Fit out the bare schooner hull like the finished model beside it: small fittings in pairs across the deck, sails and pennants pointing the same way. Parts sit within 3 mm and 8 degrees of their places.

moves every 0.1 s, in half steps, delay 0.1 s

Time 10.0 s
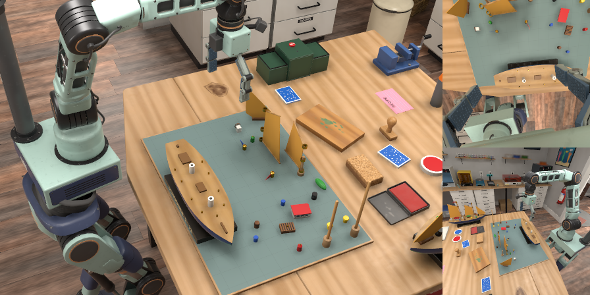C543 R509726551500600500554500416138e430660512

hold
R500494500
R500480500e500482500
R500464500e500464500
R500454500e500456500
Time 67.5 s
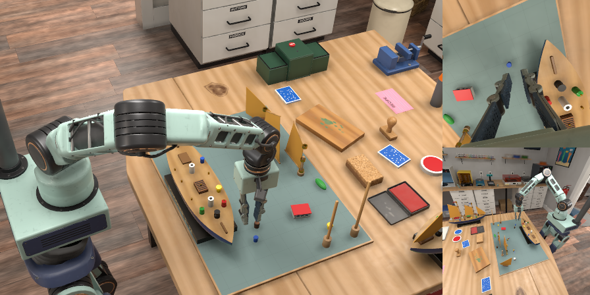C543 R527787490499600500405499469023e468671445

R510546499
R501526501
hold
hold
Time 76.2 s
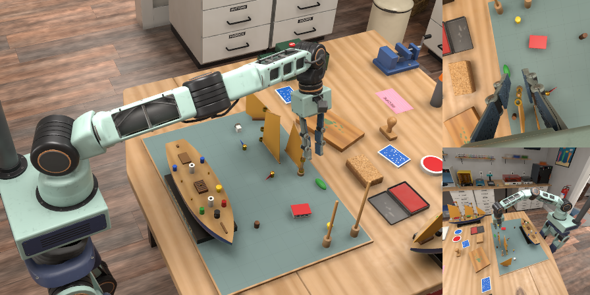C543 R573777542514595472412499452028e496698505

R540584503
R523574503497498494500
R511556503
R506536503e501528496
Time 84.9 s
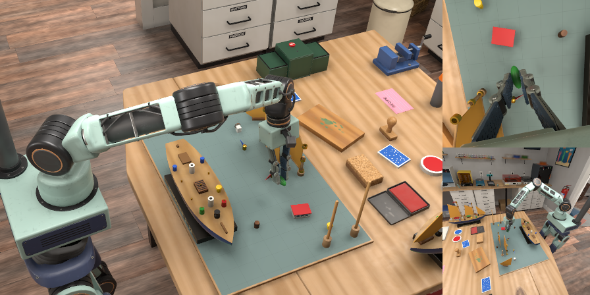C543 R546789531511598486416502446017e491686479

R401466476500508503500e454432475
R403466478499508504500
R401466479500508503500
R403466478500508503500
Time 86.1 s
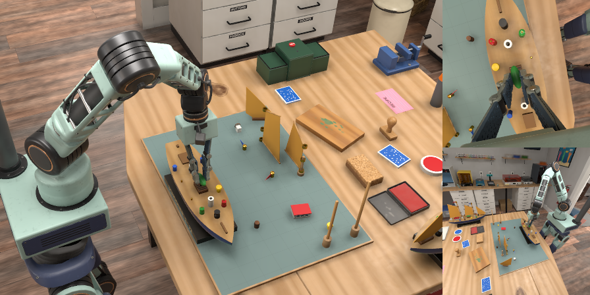C543 R492778519507598484409500460017e460652469

hold
hold
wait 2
R500504500
R500508500497500500500
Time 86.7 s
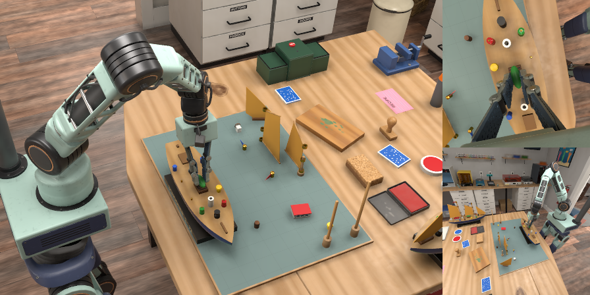C543 R492779519507598484408500460017e461653469

R500510500
R500512500
R500510500
R500510500
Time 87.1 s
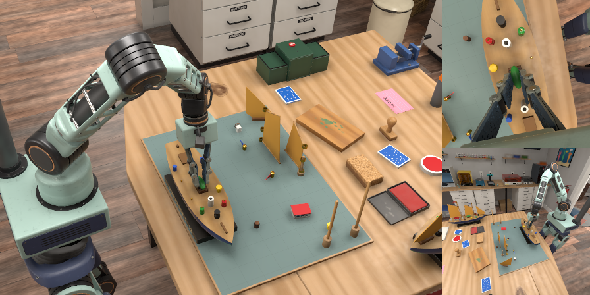C543 R492781519507598483408500460017e463654471

R500506500
hold
hold
R500500500
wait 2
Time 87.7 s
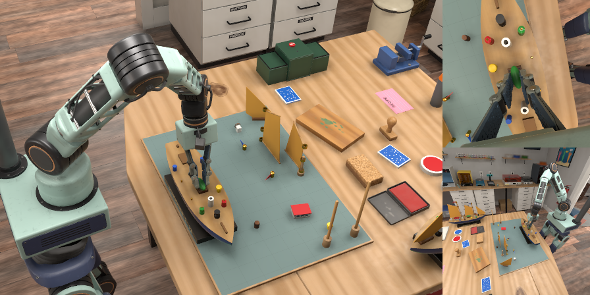C543 R492782519507598483408500460017e464654471

hold
R500500500500500500510
R500500500500500500509
hold
hold
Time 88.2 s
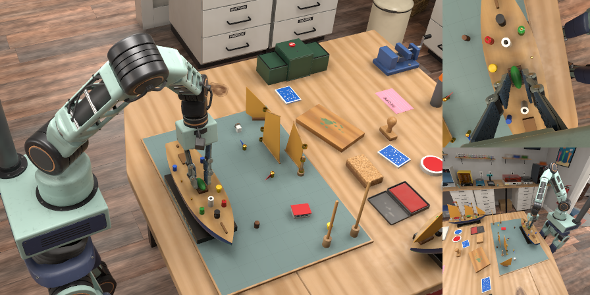C543 R492782519507598483408500460026e464654471

R500494500
R503478500
R516466496
R544468491
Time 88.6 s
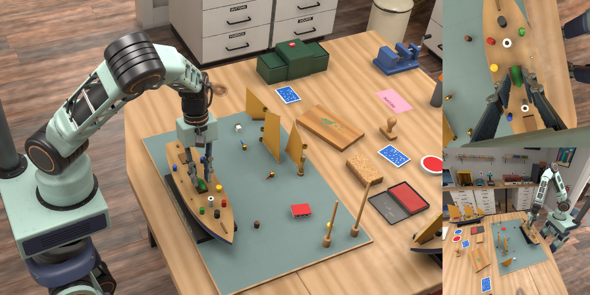C543 R493779519507598483408500460026e462653470

R571482484500502500500
R588502484
R598514483500504500500
R602518481
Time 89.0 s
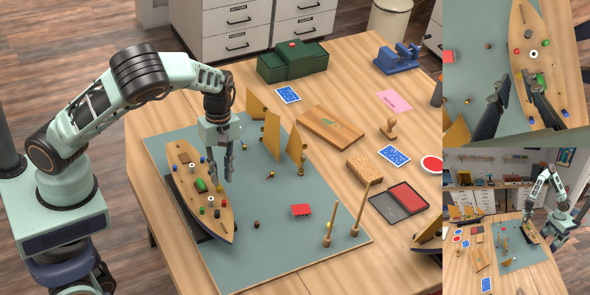C543 R509776516506598483408499461026e465656467

R601520480501502499500
R599520481501502499500
R601518480500504497500
R601518483
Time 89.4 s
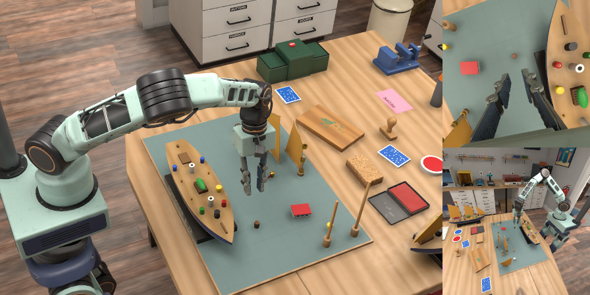C543 R531781511505599484407499464026e476668465

R599518481500502497500
R599518481500502497500
R602520481500504497500
R601520483
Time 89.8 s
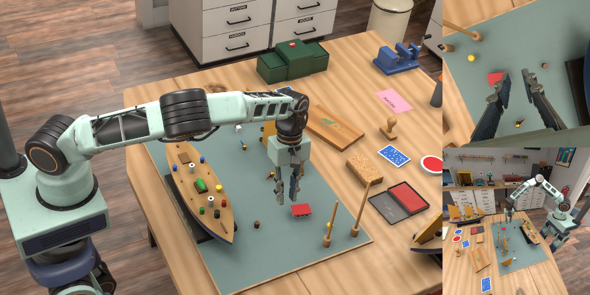C543 R553784507505599484406499466026e486680467

R601520483500502497500
R601522483500502497500
R591528484499502499500
R567536488499502499500
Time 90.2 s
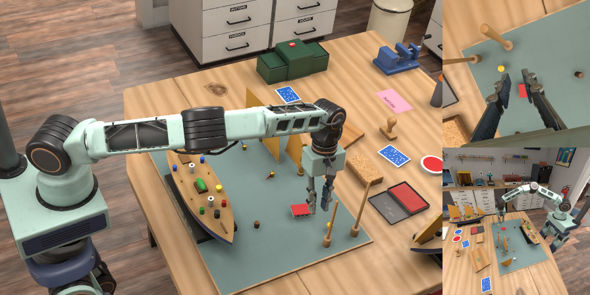C543 R574789502504599484405499468026e495696474

R542538495
R523532497
R508520500
R503508500
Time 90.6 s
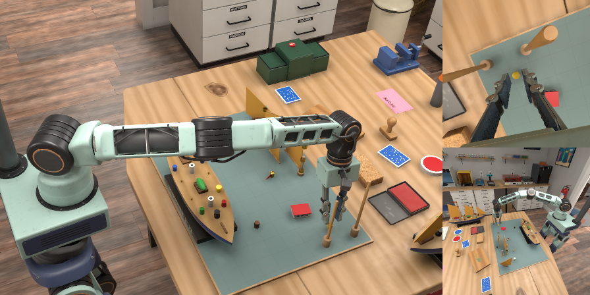C543 R582797501504599484405499469026e499709482

R500500500500500497500
R500500500
hold
R501506501
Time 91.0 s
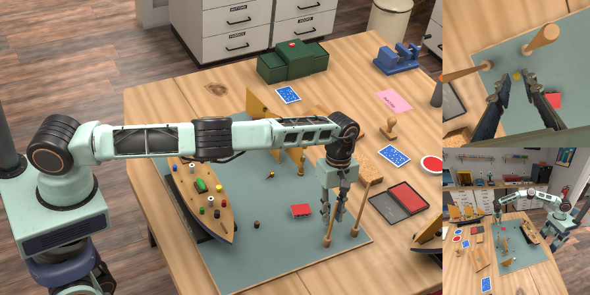C543 R582797501506599484405500469026e499709481

R500522503
R499534501
R500534500
R500526500
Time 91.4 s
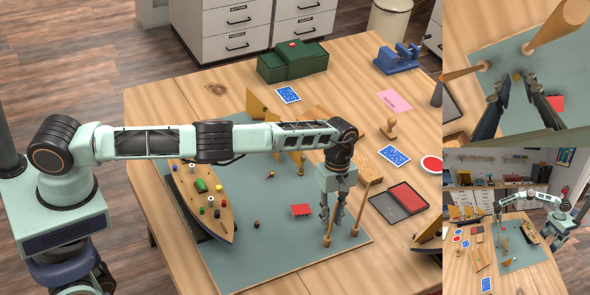C543 R582802501505599484405500469026e499711481

hold
hold
R500500500500500500474
hold
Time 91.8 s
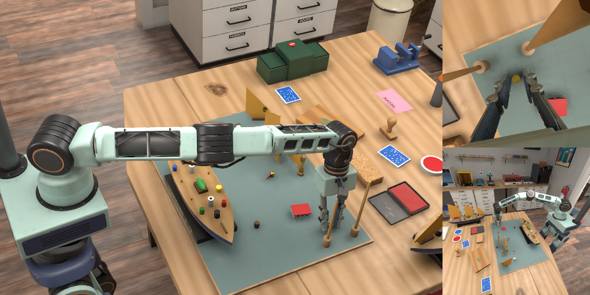C543 R582804501506599484405500469026e500713482

hold
hold
hold
hold
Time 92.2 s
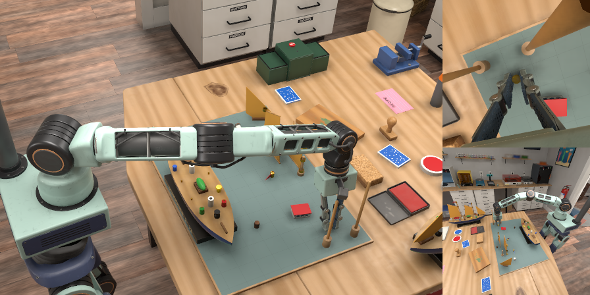C543 R582805501505599484405500469016e500713482

hold
hold
R497488500
R490474501
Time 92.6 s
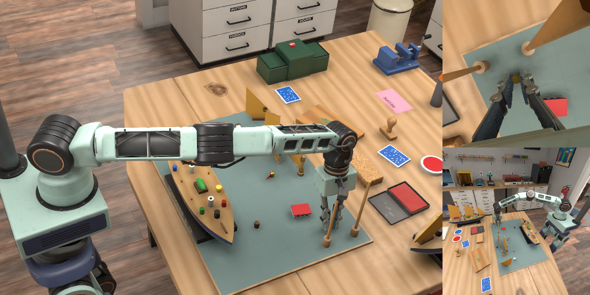C543 R582804501505599484405500469015e500713482

R465468504500504500500
R436466504500506500500
R415466505501506501500
R405464506501508501500
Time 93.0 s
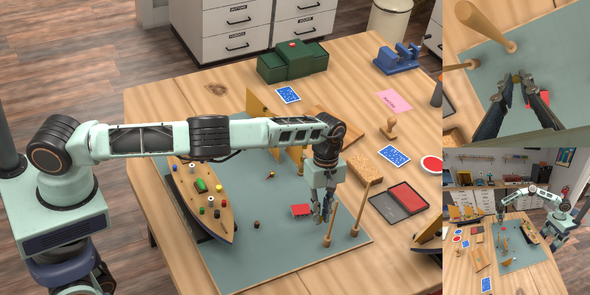C543 R573798502506598483404501471015e497703475

R401464505500508503500
R402464506500508503500
R401466507500508503500
R402466506500508503500
